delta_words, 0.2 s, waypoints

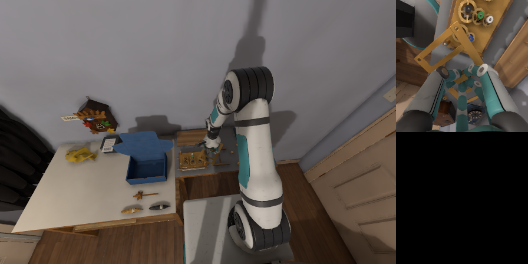R 84 826 510, 1 100 0, 45 0 89, 9, tips 0 -13 146, 18 -5 146, 6 11 145, -7 11 145, -20 -6 146. Base. Camera 1829, 0 78 62, 100 0 0

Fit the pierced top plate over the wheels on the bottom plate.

R left 30 up 10 near 10 cw 17 close 3t500521487i473506482m488477482r511479483l527507482 B500500500
